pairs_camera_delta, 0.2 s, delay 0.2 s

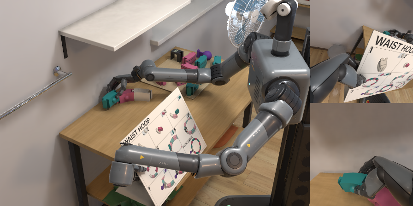R -209 -44 2091, -46 88 -11, -79 -35 51, 32, tips 17 21 123, 26 69 124, 6 69 124, -14 67 121. L -50 243 1513, 68 9 73, 73 -18 -66, 0, tips 17 -39 124, 24 -52 125, 6 -53 124, -13 -53 121. Camera 1205, -2 -82 -57

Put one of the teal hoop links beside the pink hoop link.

R: position x=+0 y=+9 z=+5 grip=-15 thumb thumb_x=+3 thumb_y=+34 thumb_z=-11 index index_x=-2 index_y=-19 index_z=-6 middle middle_x=+0 middle_y=-12 middle_z=-4 ring ring_x=+0 ring_y=-4 ring_z=-1 | L: position x=+0 y=+0 z=+0 rotation rx=-0.2 ry=+0.0 rz=-0.1 thumb thumb_x=+7 thumb_y=-34 thumb_z=-17 index index_x=-2 index_y=+20 index_z=-9 middle middle_x=+0 middle_y=+5 middle_z=-2 ring ring_x=+0 ring_y=+6 ring_z=-3
